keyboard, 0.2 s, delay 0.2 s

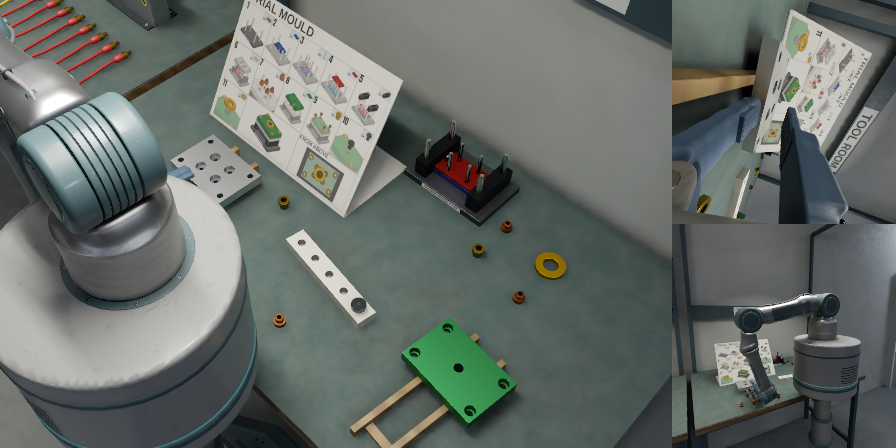R -299 1085 976, 72 17 67, 12 -99 12, 30. Base. Camera 1156, 0 79 62, 100 0 0

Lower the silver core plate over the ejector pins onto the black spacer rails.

> d7 f5 w6
